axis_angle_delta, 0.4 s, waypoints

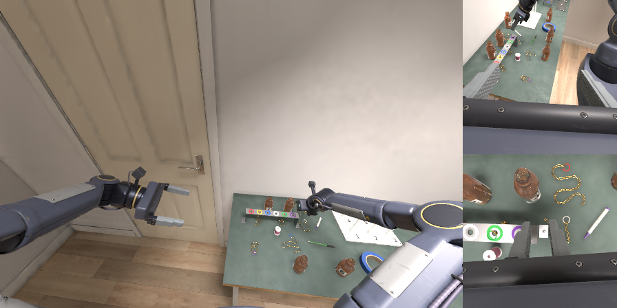R 527 -402 917, 44 -2 -90, -6 -100 0, 24. L 379 129 1187, 0 -92 -40, -100 -3 7, 110. Base. Camera 61 -6 1608, 82 -5 -57, -6 -100 0

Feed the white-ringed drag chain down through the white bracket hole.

right position: -0.6 -5.7 -5.5; rotation: 0.02 -0.40 0.92 14.4
left position: 0.0 -0.1 0.0
base: 0.0 0.0 0.0
